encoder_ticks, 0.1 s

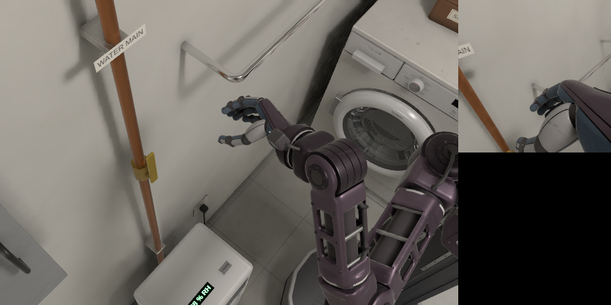R joints 82 -7 34 119 -98 -80 55, 321 -469 1407, 43 -69 -58, -85 -53 -1, 41, tips 13 16 105, 18 68 106, 3 72 105, -10 72 102, -23 74 92. Torso joints 798. Camera 647 -252 2030, -41 -26 -87, -63 77 7
2985,1973,2440,3397,932,1133,2670,41,13,16,105,18,68,106,3,72,105,-10,72,102,-23,74,92,798

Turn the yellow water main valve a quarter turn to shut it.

2890,2010,2474,3376,966,1125,2772,52,13,7,105,18,72,105,3,72,105,-10,72,102,-23,74,92,798
